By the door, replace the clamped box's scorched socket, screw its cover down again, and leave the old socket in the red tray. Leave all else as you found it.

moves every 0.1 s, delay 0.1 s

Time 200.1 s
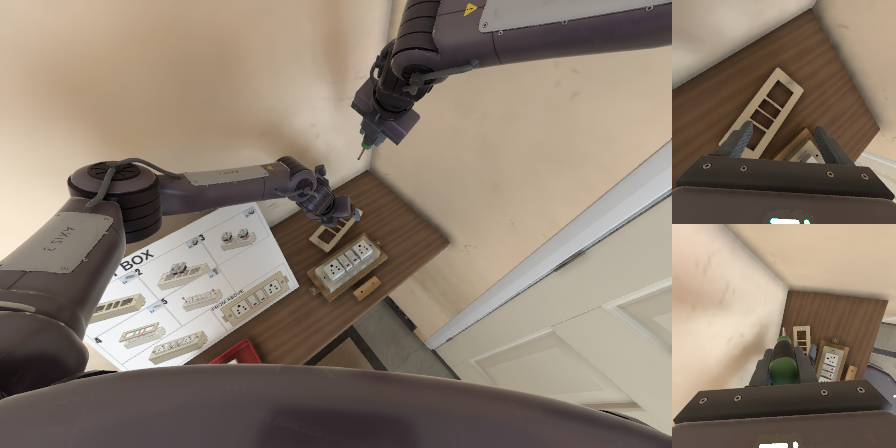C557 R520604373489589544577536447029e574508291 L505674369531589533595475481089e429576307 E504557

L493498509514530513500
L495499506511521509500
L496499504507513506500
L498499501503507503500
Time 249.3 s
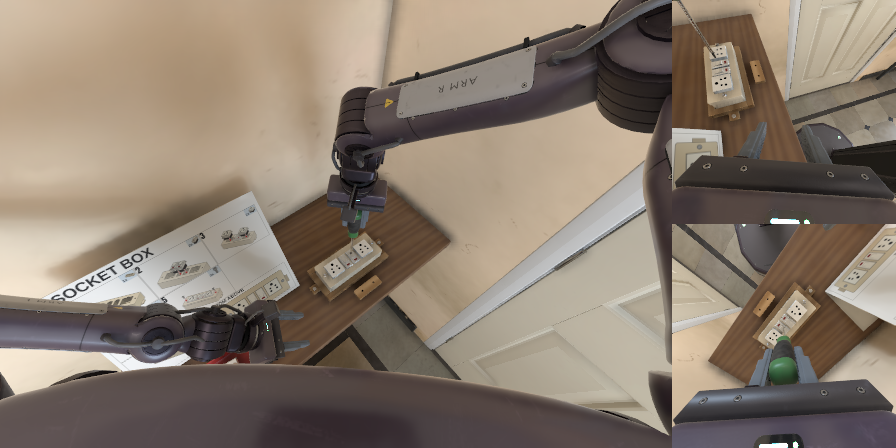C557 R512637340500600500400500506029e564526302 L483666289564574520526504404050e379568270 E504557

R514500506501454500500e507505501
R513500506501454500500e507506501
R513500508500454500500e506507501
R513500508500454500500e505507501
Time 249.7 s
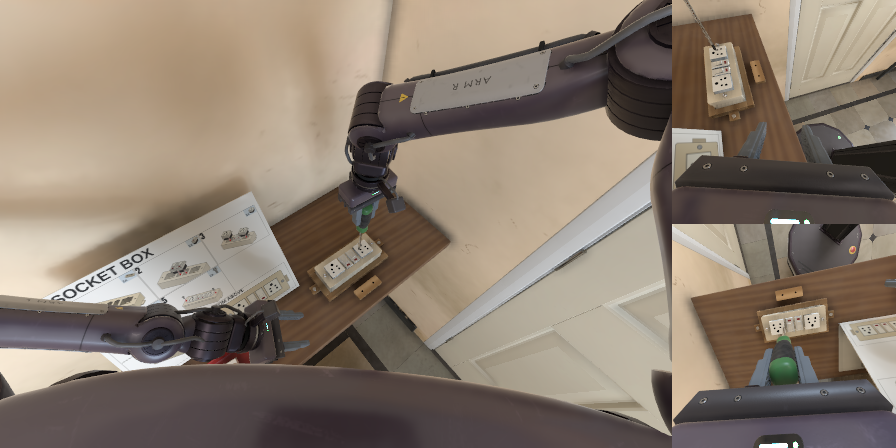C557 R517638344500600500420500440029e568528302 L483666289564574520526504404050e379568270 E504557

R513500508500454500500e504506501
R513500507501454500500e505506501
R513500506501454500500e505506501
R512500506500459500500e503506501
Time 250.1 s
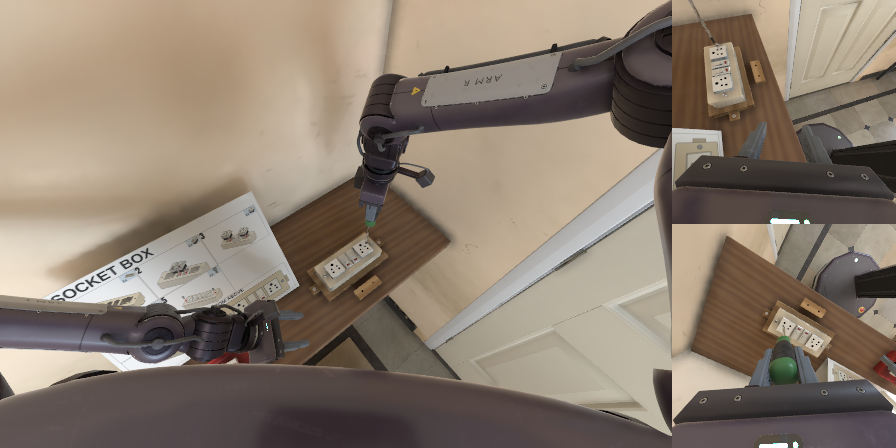C557 R523638348499600500477500403029e571530302 L483666289564574520526504404050e379568270 E504557

R510499506500466500500e502506501
R507499504500475500500e500504501
R505499500501484500500
R503499499501492500500
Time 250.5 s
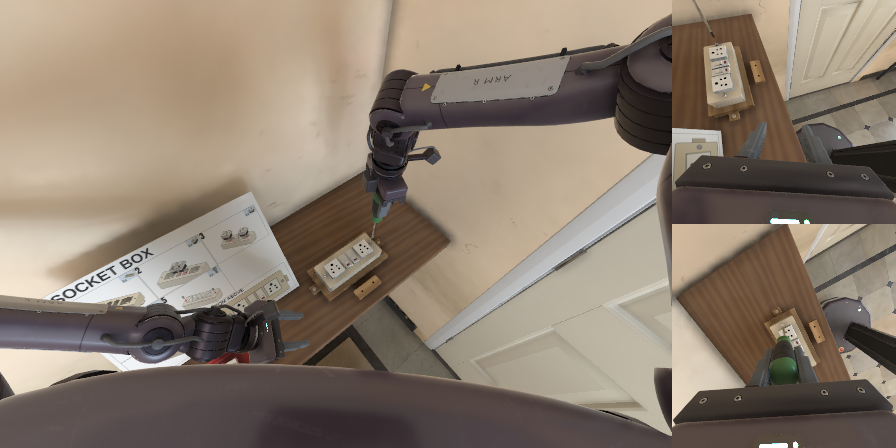C557 R527638351499600500528500404029e573532302 L483666289564574520526504404050e379568270 E504557

R502499499500497500500
R501499499
hold
R501500499
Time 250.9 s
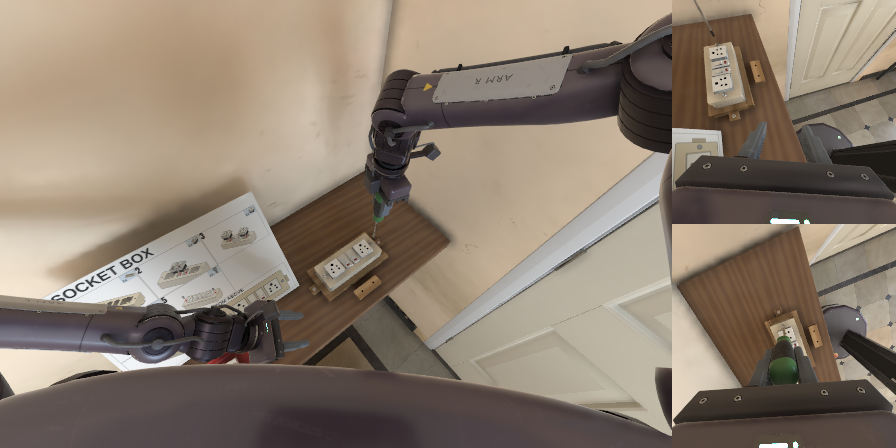C557 R527638351499600500536501407029e573531302 L483666289564574520526504404050e379568270 E504557

R500503499
R499505500
R500507500
R500508500
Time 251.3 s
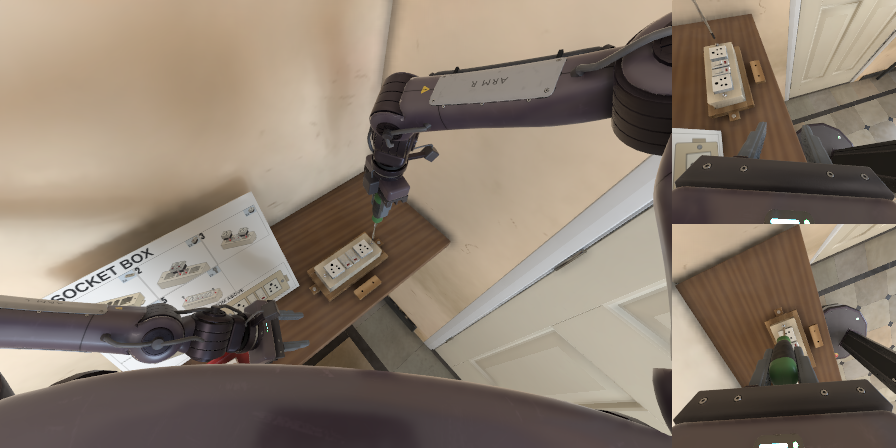C557 R527640351499600500536500407029e572532303 L483666289564574520526504404050e379568270 E504557

R500508500
R501506499
R501503499
R501502499
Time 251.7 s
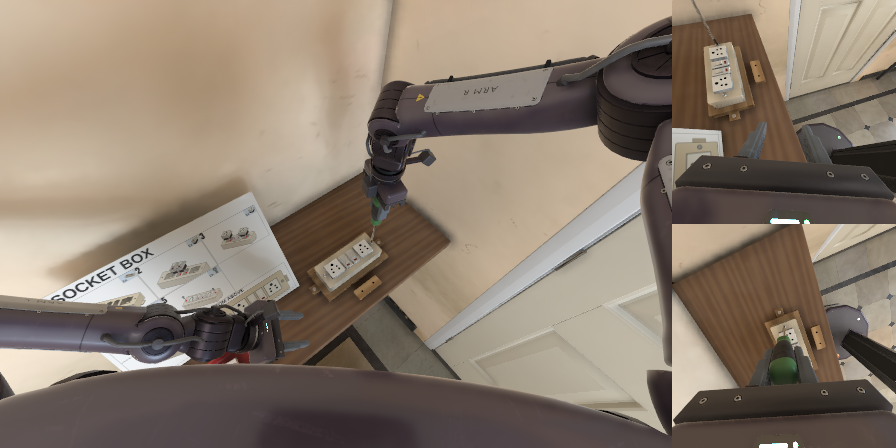C557 R527643352500600500536500407029e571534303 L483666289564574520526504404050e379568270 E504557

hold
hold
R501503499500524500500
R501503499500549500500
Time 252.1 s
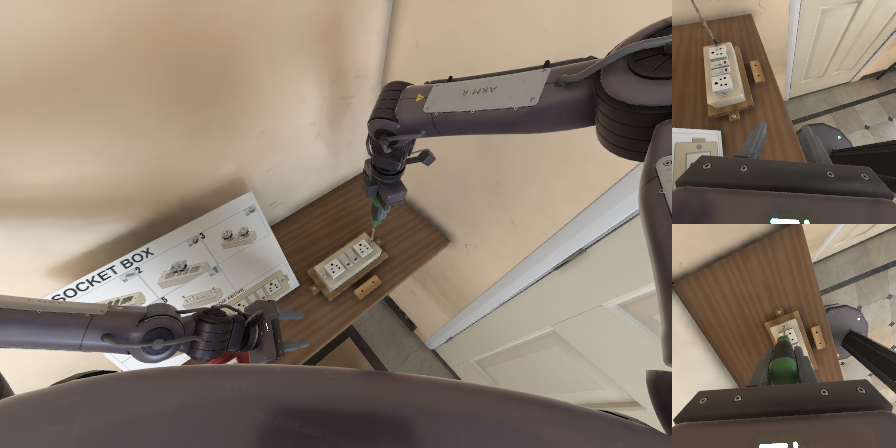C557 R527643352500600500536500407029e571535304 L483666289564574520526504404050e379568270 E504557

R501503500500558500500
R501502500500559500500
R501502498501558500500
R501502498501559500500
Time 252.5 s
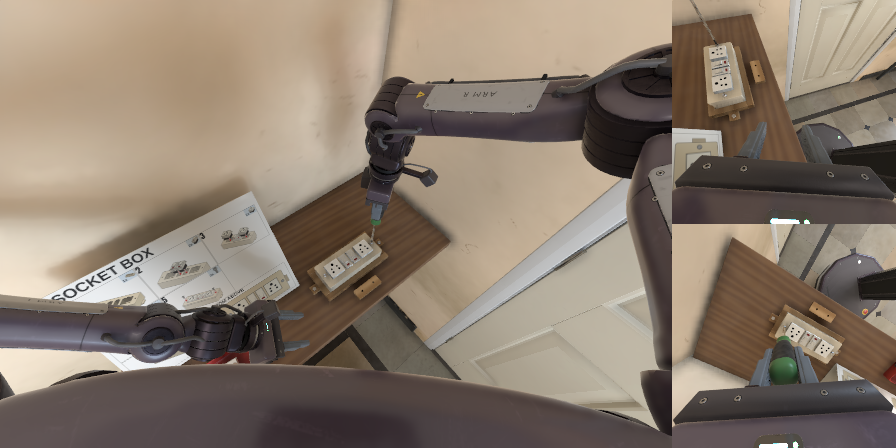C557 R526643352500600499468499405029e573541304 L483666289564574520526504404050e379568270 E504557

R502502498501559501500
R502502498501559501500e504512499 Le500500501
R503502499500559501500e500506500 Le500500501
R501502499500559500500e498504501
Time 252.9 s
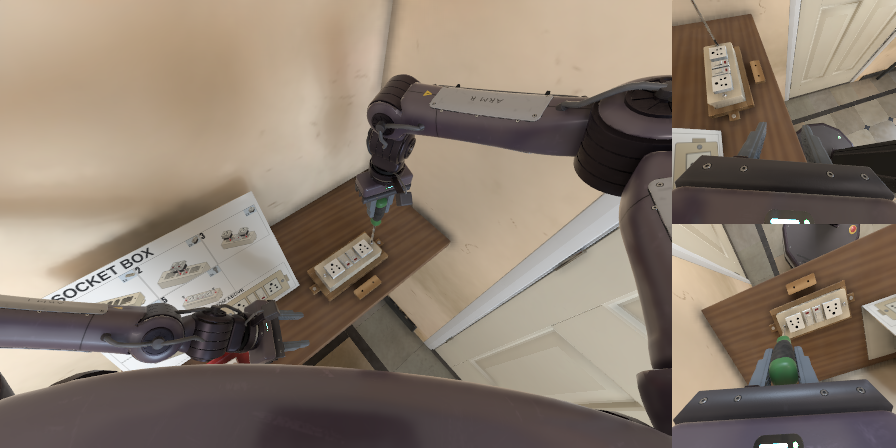C557 R527643352500600500407500465029e576547304 L483666289564574520526504404050e379568270 E504557

R501502498500559500500e499504500
R501502497501558500500e499501500 Le501499502
R501502498500558500500e498501501
R501502498500559500500e498502502
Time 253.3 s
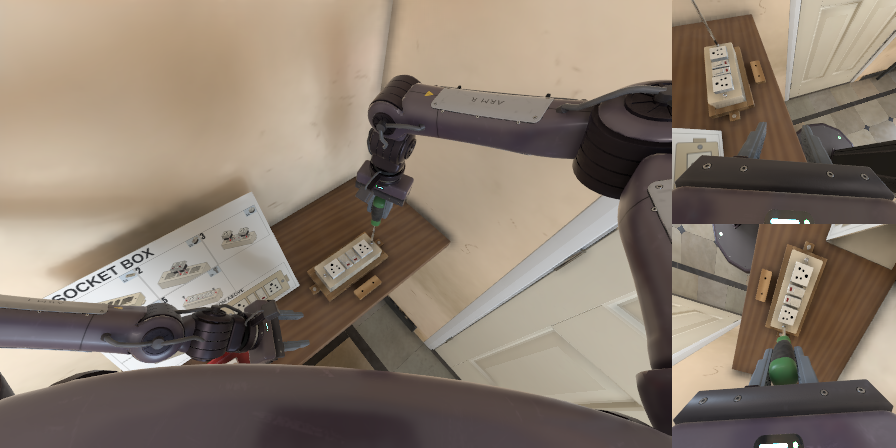C557 R527644352500600500419500559029e577548304 L483666289564574520526504404050e379568270 E504557

R501502498500559500500e498502501
R500502498500559500500e498502500 Le501499502
R500502498500558500500e498503500 Le500500501
R502502498500559501500e499500500 Le500500501
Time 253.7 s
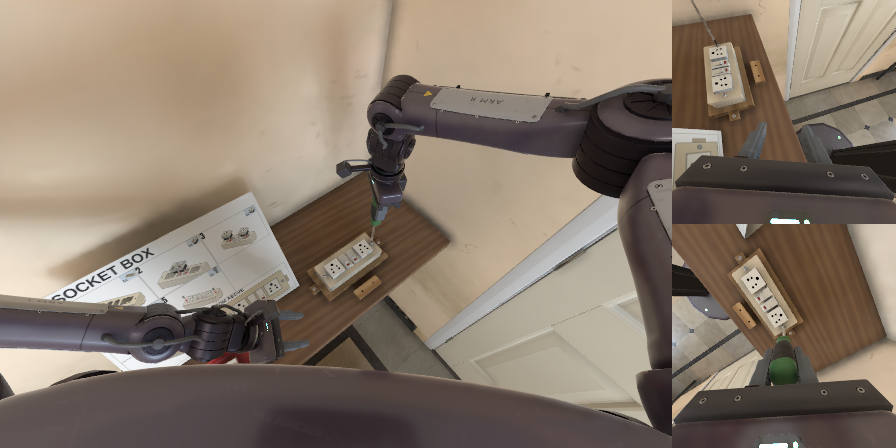C557 R526643352500600500495500600029e576548304 L483666289564574520526504404050e379568270 E504557

R501502499500559501500e499502501
R500502499500558500500e498503500 Le501499503
R500502499500559500500e498501501 Le501500502
R501502497501555501500e500503500 Le500500501
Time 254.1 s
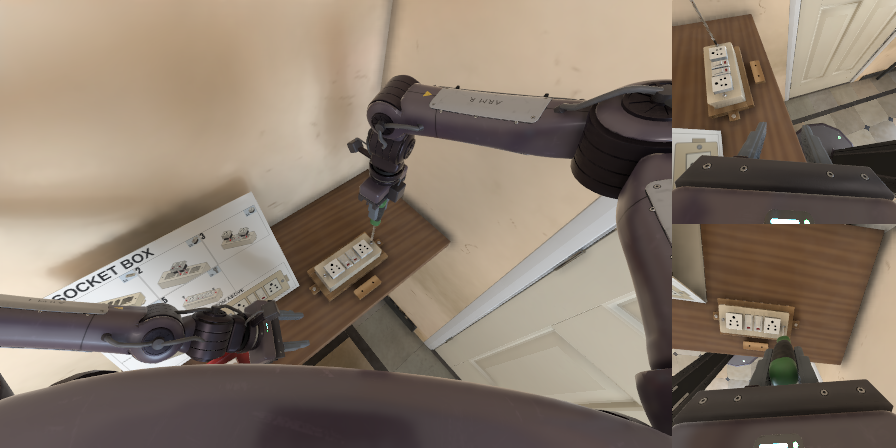C557 R526643352500600500573500568029e576548304 L483666289564574520526504404050e379568271 E504557

R501502497501534501500
R501502499500512501500
hold
hold
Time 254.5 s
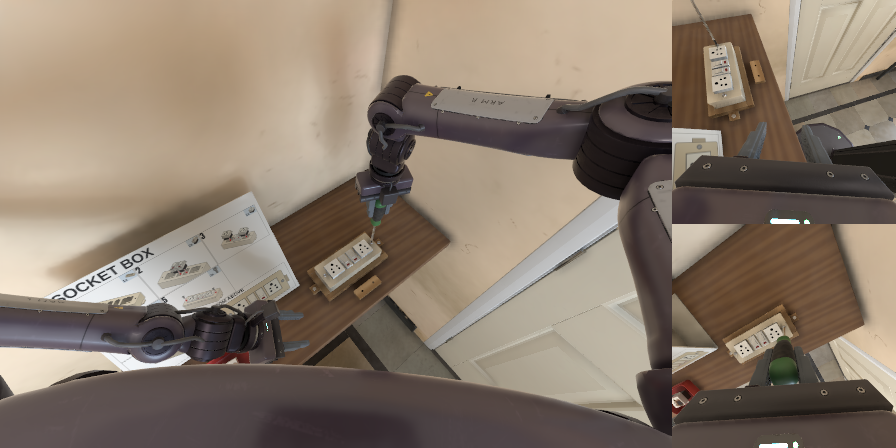C557 R526643352500600500598500522029e577548304 L483666289564574520526504404050e379568271 E504557

R501498498
R500495497501496500500e498490500
R500495499500476500500e494482501
R501496498500455500500e493486501
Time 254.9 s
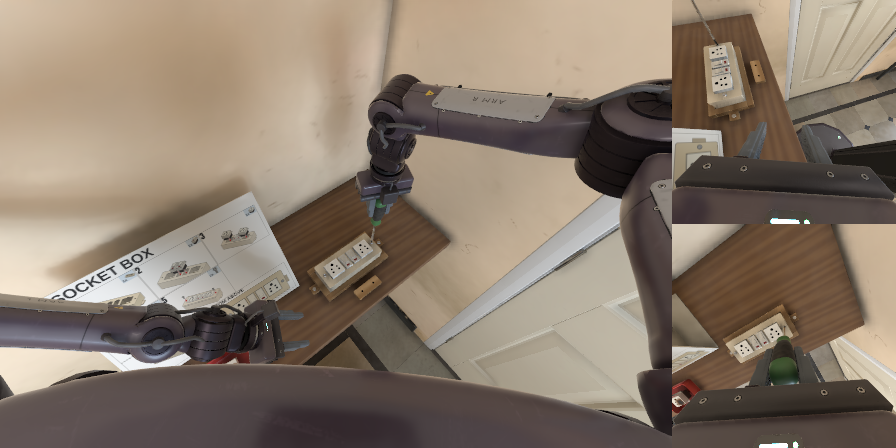C557 R526643351500600500597500524029e577546303 L483666289564574520526504404050e379568270 E504557

R502498498500446500500
R502499499500445500500
R501499499500444500500
R501499499500444500500e490485500
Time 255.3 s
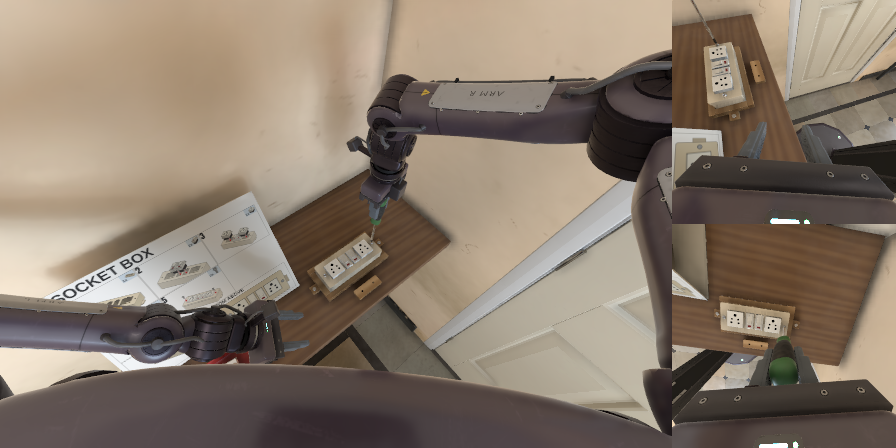C557 R527642352500600500555500584029e574541304 L483666289564574520526504404050e379568270 E504557

R501499499500444500500
R501498498501444500500e495494500
R501499498501444500500e498498500
R502500499500444500500e496501501
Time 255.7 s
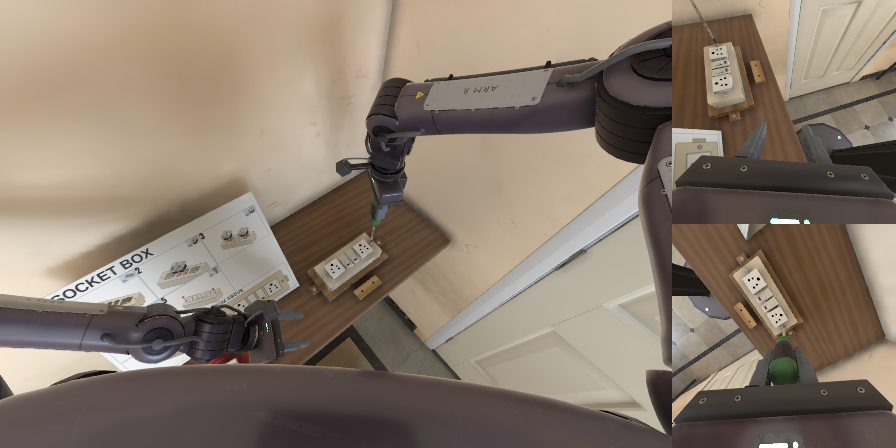C557 R526642352500600500473500596029e572535303 L483666289564574520526504404050e379568270 E504557

R502499499500444500500e498503501
R501499499500444500500e498503501
R500499499500443500500e497502501
R500499499500443500500e496501501
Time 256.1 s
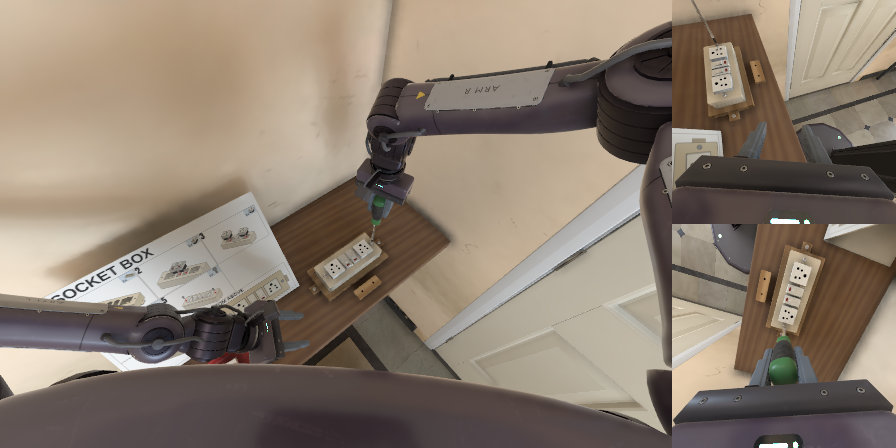C557 R527642352500600500410500543029e571535303 L483666289564574520526504404050e379568270 E504557

R500499498500444500500e498503501
R502499499500444501500e500501500
R503499499500444501500e496500501
R501499499500444500500e496501501
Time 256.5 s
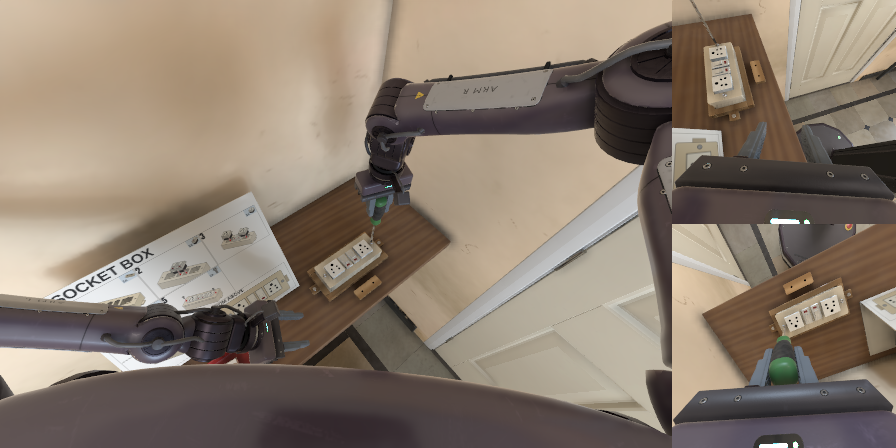C557 R527642352500600500409500459029e572535303 L483666289564574520526504404050e379568270 E504557

R500499499500444500500e497503501
R500499499500444500500e498504501
R500499499500443500500e498503501
R501500498500447500500
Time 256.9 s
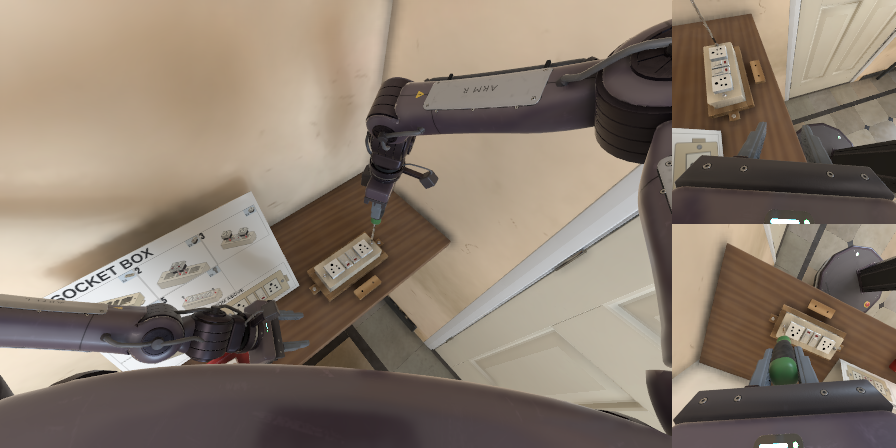C557 R526642352500600500471500404029e571535303 L483666289564574520526504404050e379568270 E504557

R501503498500467500500e496502501
R500505499500492500500
R501504499500522500500
R502502498501545501500
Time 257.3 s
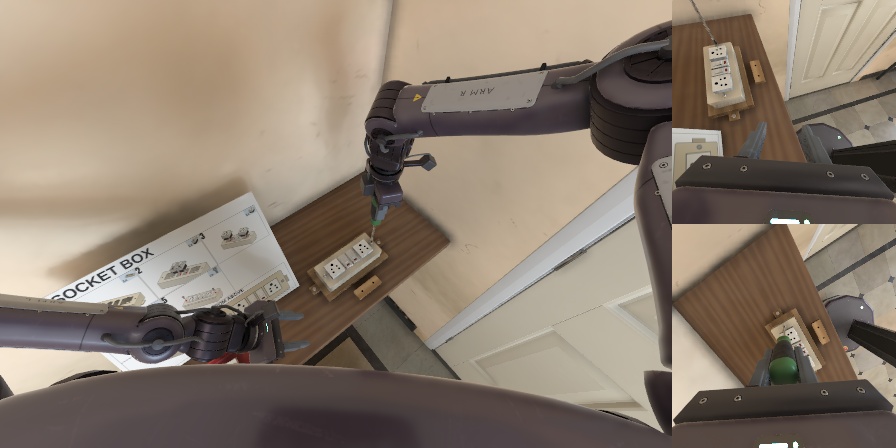C557 R526643352500600500519499402029e570536304 L483666289564574520526504404050e379568270 E504557

R503502498501555501500
R503502499500557501500
R501502499500558500500
R501502499500558500500e503511501
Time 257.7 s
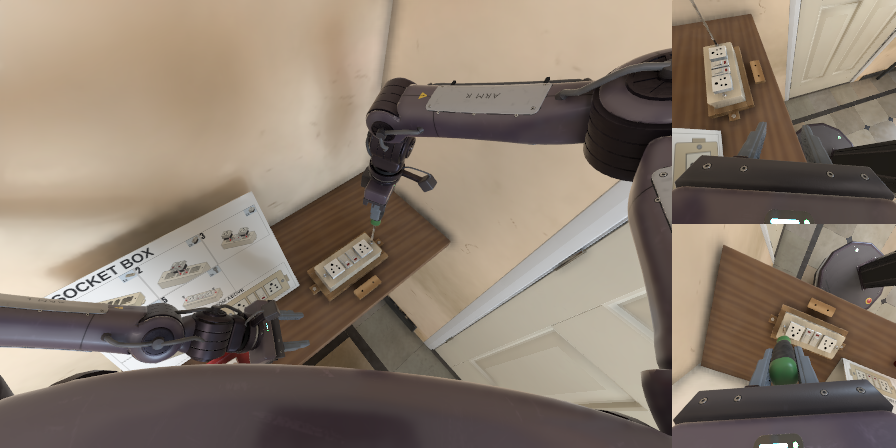C557 R526643352500600500448500415029e574542304 L483666289564574520526504404050e379568271 E504557

R501502499500558500500
R501502499500557500500
R501502497501557500500e503510500
R503502497501558501500e503505499 Le500502500
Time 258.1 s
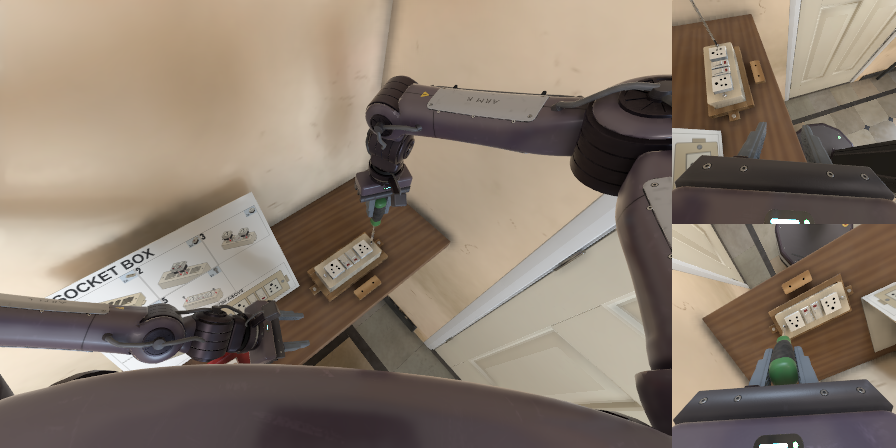C557 R526644352501600500401501484029e575548304 L483667289564574520526504404050e379568271 E504557

R503502498500558501500e501502500
R501502498500557500500e497500501 Le501499502
R501502497500557500500e496502501 Le501500502
R501502498500558500500e498501501
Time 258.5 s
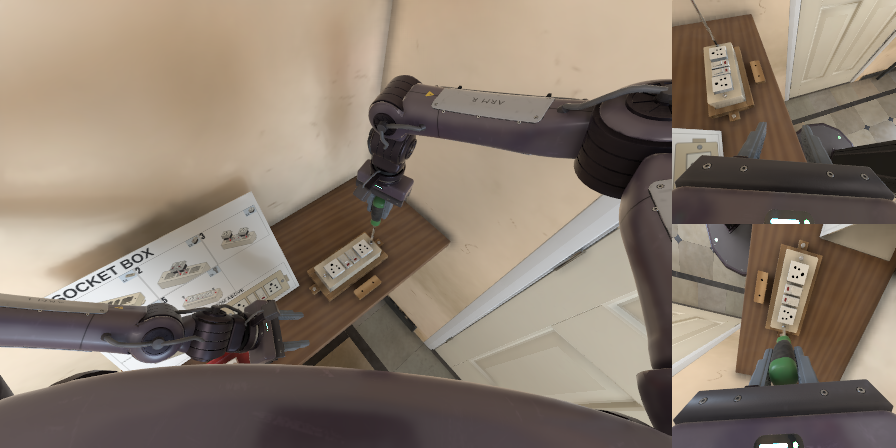C557 R526644352500600500423500564029e576548304 L483666289564574520526504404050e379568271 E504557

R501502499499558500500e497504502
R500502498500557500500e497502502
R501502498500558500500e498501501
R502502498500558501500e500502500
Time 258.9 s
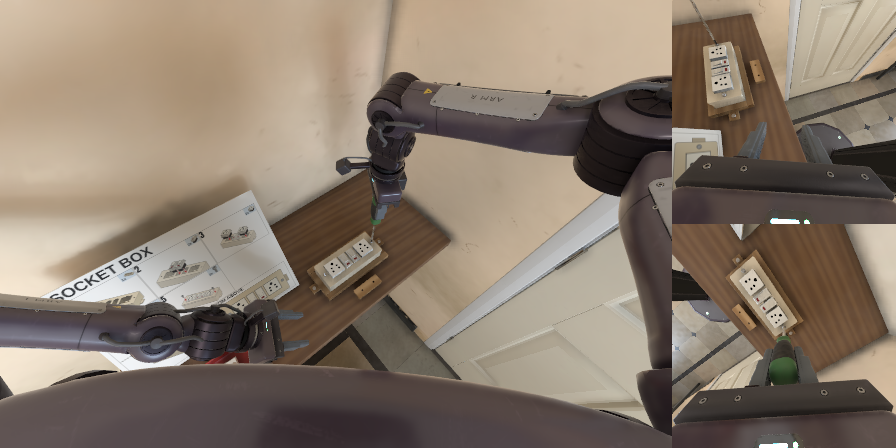C557 R526643352501600500498500600029e576547304 L483666289564574520526504404050e379567270 E504557

R502502498500557501500e499502500 Le501499503
R500502498500557500500e498503501 Le501500502
R500502498500557500500e498505501
R500502498500553500500e497500501
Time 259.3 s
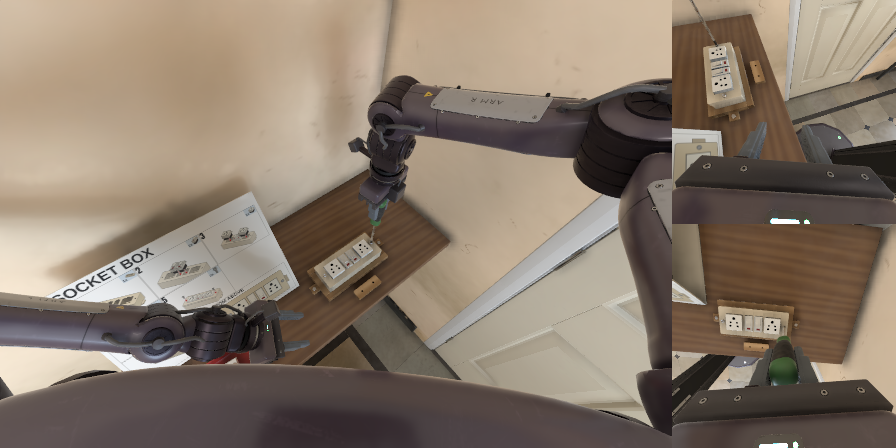C557 R526643352500600500575500566029e576548304 L483666289564574520526504404050e379568271 E504557

R501502498500533501500
R502502498500512501500
Re497499501
hold
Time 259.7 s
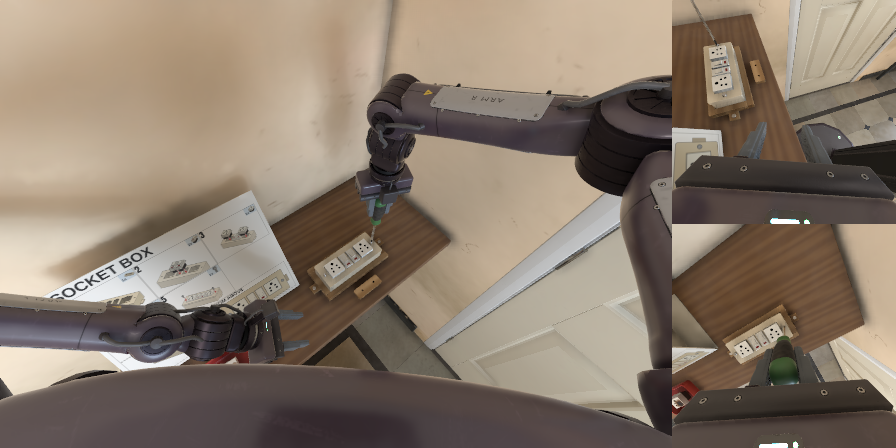C557 R527643352500600500598500521029e577547304 L483666289564574520526504404050e379567271 E504557

hold
R501498498
R500495498500496500500
R500495499500476500500
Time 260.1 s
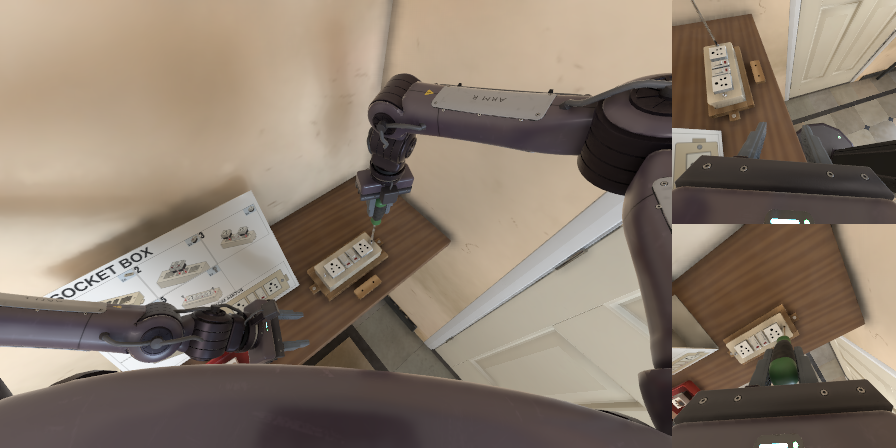C557 R527642352500600500598500522029e577546304 L483666289564574520526504404050e379567270 E504557

R501497498500455500500e494486501
R501498498500446500500
R501498499500444500500
R501499499500444500500e492486500
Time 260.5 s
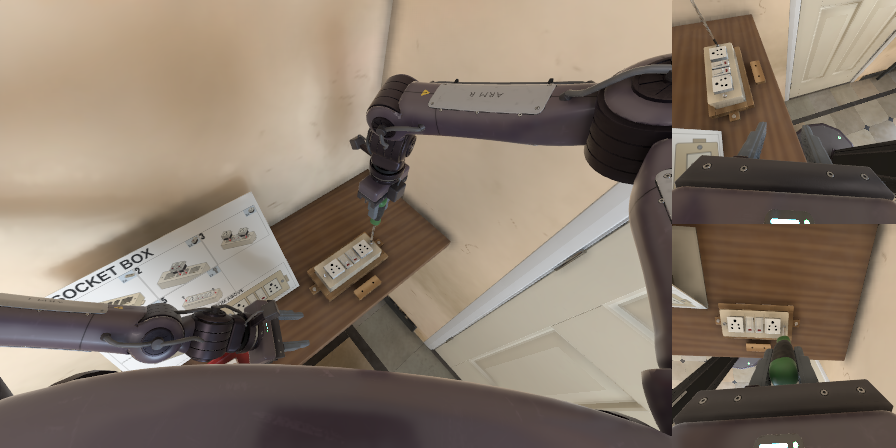C557 R526642352500600500563500577029e575542304 L483666289564574520526504404050e379567271 E504557

R502499498501444500500
R502499498501444500500
R501499499500444500500e493492500
R501499499500443500500e495499501
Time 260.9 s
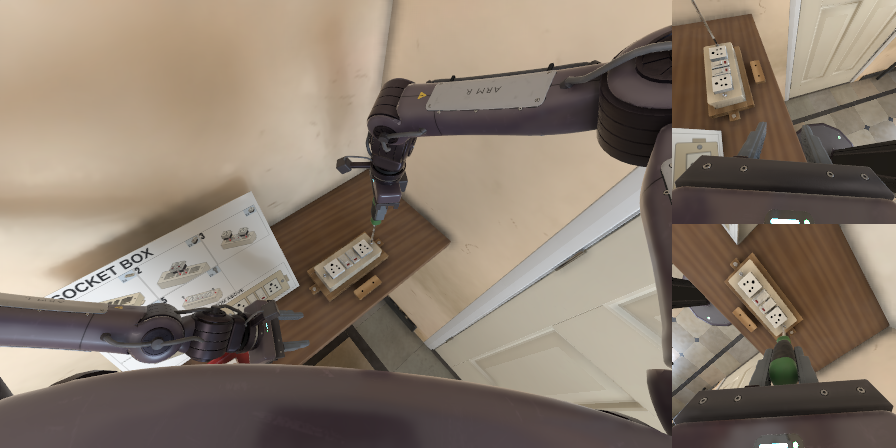C557 R527642351500600500483500599029e572536303 L483666289564574520526504404050e379567270 E504557

R501499499500444500500e497502501
R501499499500444500500e496501501
R501499500500443500500e496501501
R501499499500443500500e498503501
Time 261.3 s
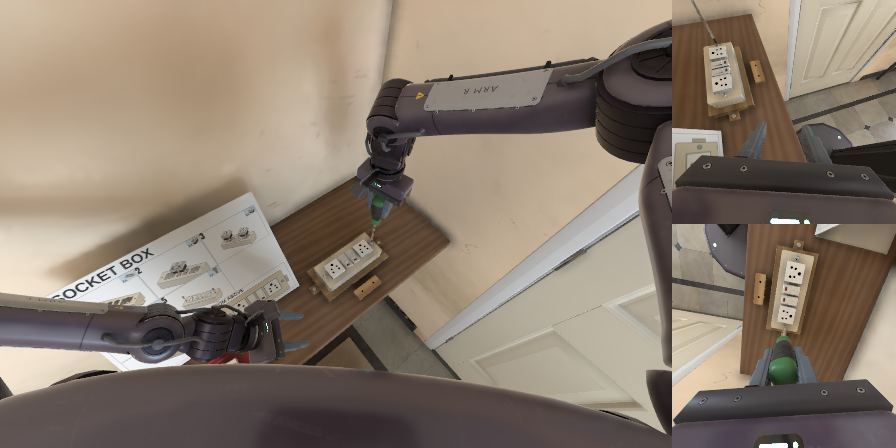C557 R527642352500600500414500552029e571535303 L483666289564574520526504404050e379568270 E504557

R500499498500444500500e498504501
R502499499500444501500e500501500
R502499499500444501500e499499500
R501499499500444500500e497502501
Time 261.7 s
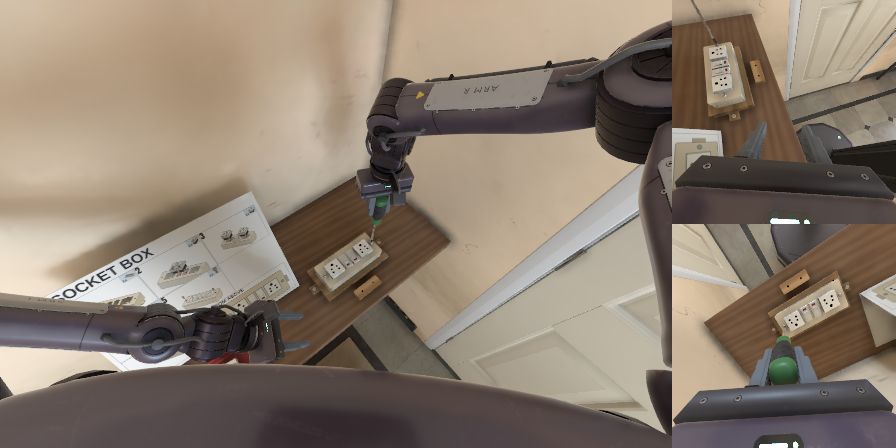C557 R527642352500600500405500469029e571535303 L483666289564574520526504404050e379567270 E504557

R501499498501443500500e497502501
R500499499500444500500e497503501
R500499499500444500500e496501501
R500500498500443500500e496501501
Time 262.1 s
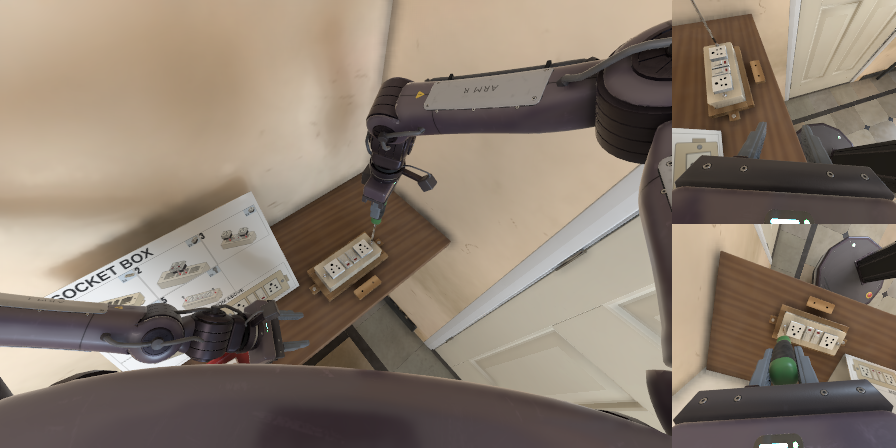C557 R526642352500600500461500408029e571535303 L483666289564574520526504404050e379567270 E504557

R500500498500448500500e499504501
R501503498500468500500
R501505498500492500500
R501503499500522500500
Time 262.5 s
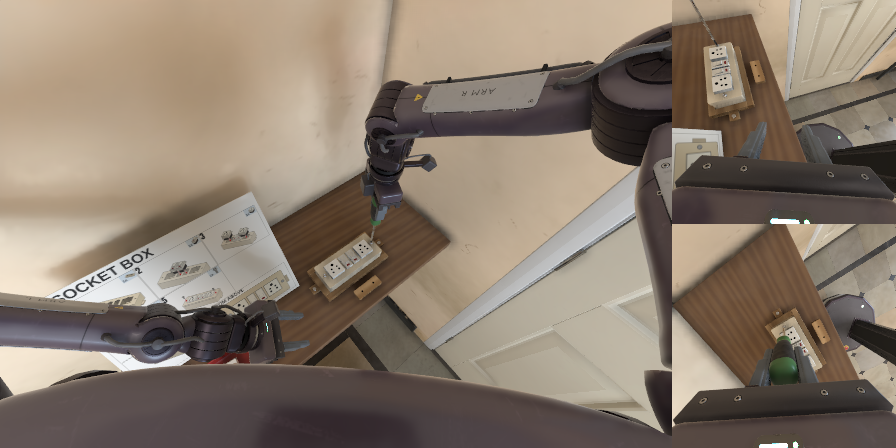C557 R526644352500600500520500402029e571536304 L483666289564574520526504404050e379567271 E504557

R502502499500545501500
R502502500500555501500
R503502499500557501500
R501502498501558500500
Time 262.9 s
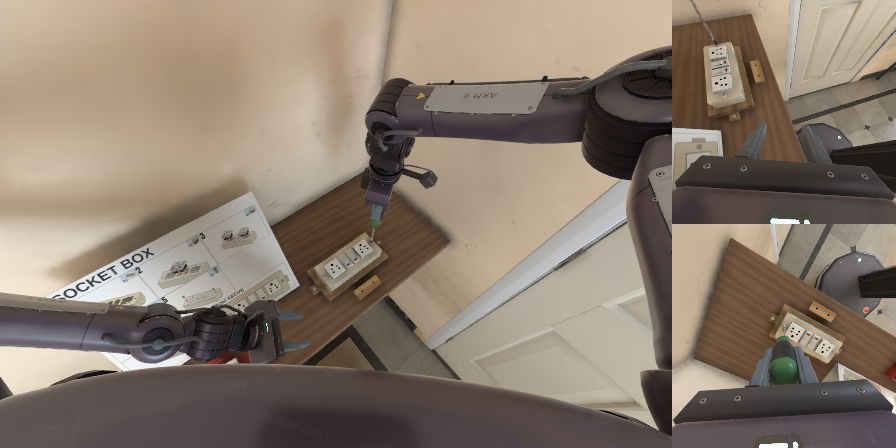C557 R526644352500600499457500410029e573541304 L483666289564574520526504404050e379568271 E504557

R501502497501558500500e505512500
R501502499500557500500
R503502498500557501500
R501502499500558500500e501508500 Le501500502
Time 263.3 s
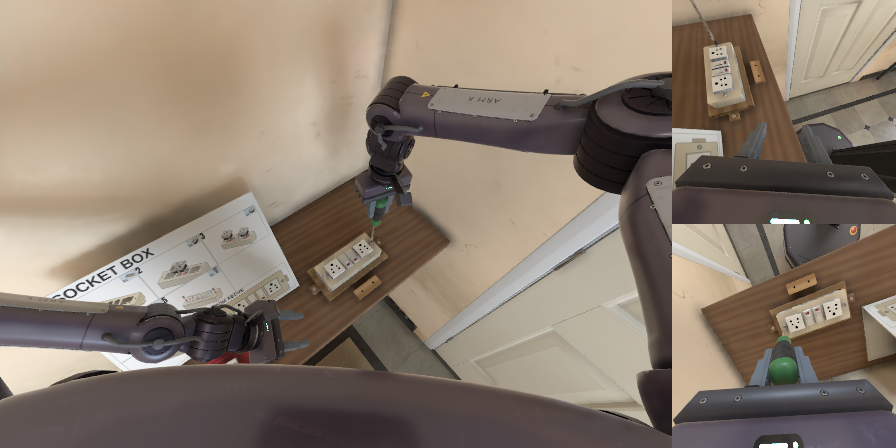C557 R526644352500600500404500474029e575546304 L483666289564574520526504404050e379568271 E504557

R501502498500558500500e497502501
R501502498500557500500e498501501 Le499501498
R501502498500557500500e500501500 Le499502497
R501502498500558500500e499502500 Le500501499
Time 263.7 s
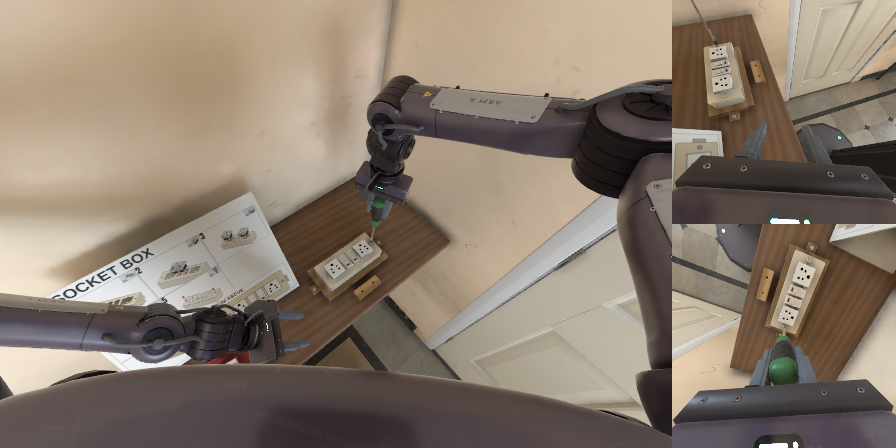C557 R526644352500600500417500556029e576548304 L483666289564574520527504404050e379568271 E504557

R501502498500558500500e500503500 Le501500501
R502502498500557501500e499502500 Le501500502
R502502498500557501500e499501500 Le501500503
R500502498500558500500e498502500 Le501500502
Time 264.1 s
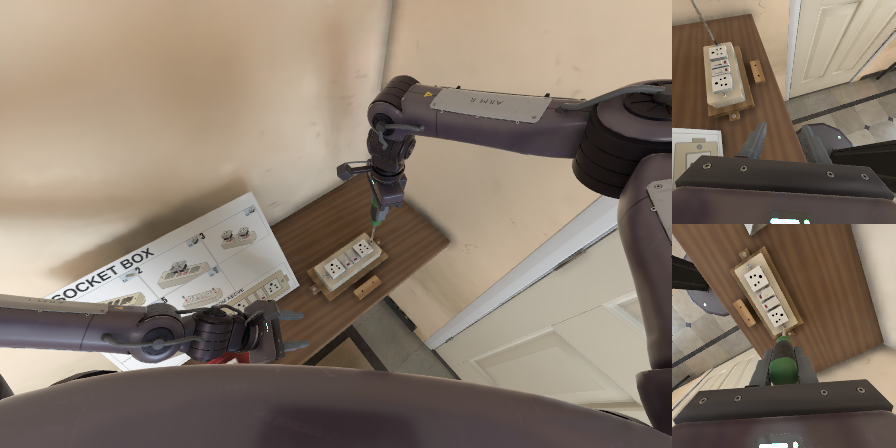C557 R527644352500600500488500599029e576548304 L483666289564574520526504404050e379568270 E504557

R500502498500558500500e497502501
R500502498500557500500e498504501
R501502498500557501500e500502500
R501502498500557501500e501504501
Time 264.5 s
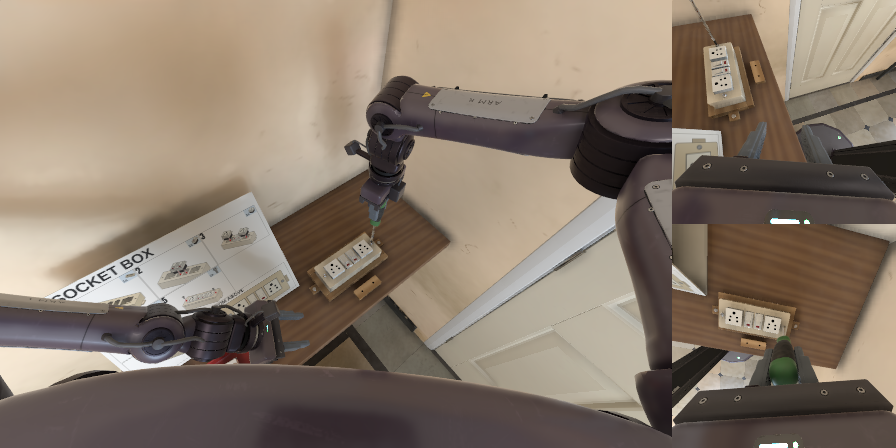C557 R526643352501600500567500574029e576548304 L483666289564574520526504404050e379567271 E504557

R501502498500553501500e498502500 Le500500500
R500502499500534500500
hold
hold
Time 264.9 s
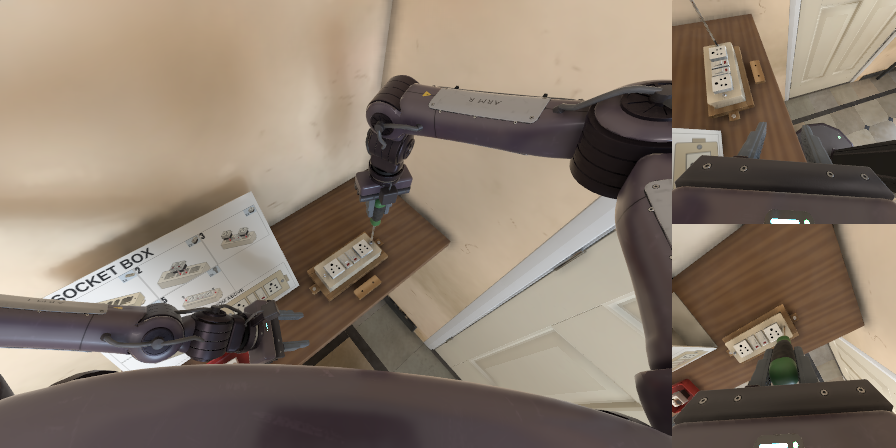C557 R526644352501600500598499522029e576548304 L483666289564574520526504404050e379568270 E504557

hold
R501498498
R501495499500497501500
R501495498500477501500
R501497498500455500500e496487501
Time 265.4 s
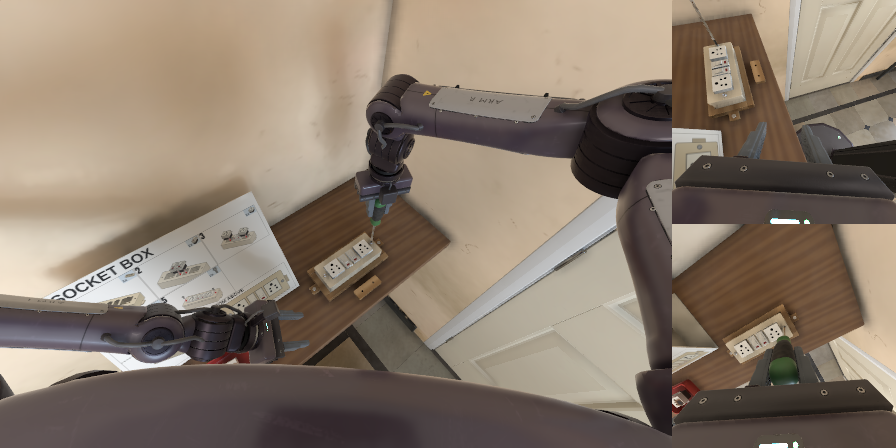C557 R526643352500600500597500524029e576548304 L483666289564574520526504404050e379568270 E504557

R502498497501446500500
R501498497501444500500e494484500
R501499499500444500500
R502499500500444500500
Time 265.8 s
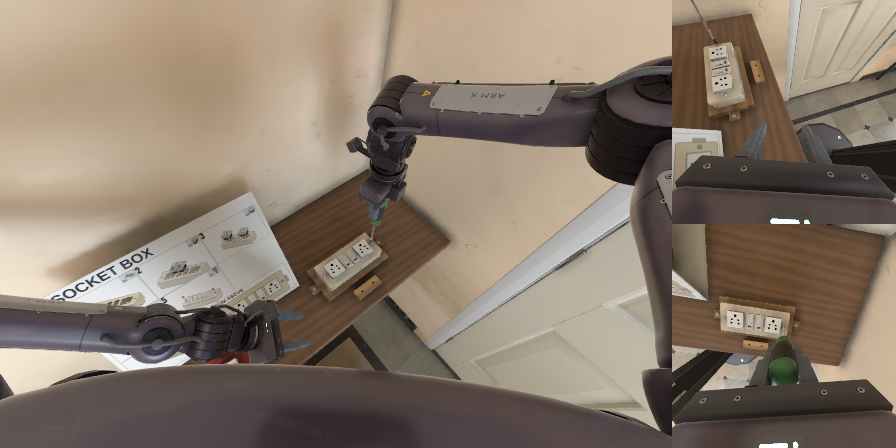C557 R526642351500600500554500584029e575541304 L483666289564574520526504404050e379568270 E504557

R502499500500444500500e490485500
R501499499500444500500e491488500
R501499499500444500500e494498501
R502499499500444500500e497502501
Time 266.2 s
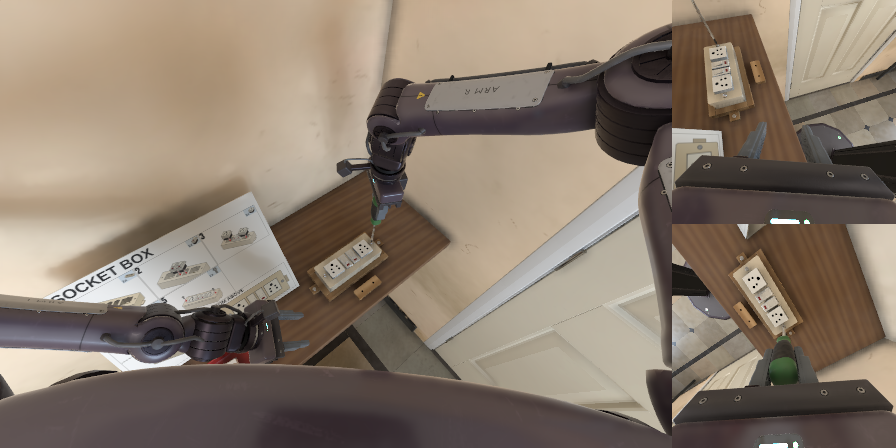C557 R526642352500600500472500596029e572535303 L483666289564574520526504404050e379568270 E504557

R501499499500444500500e499500500
R501499498501444500500e499500500
R500499499500443500500e500502500
R501499499500443500500e497502501
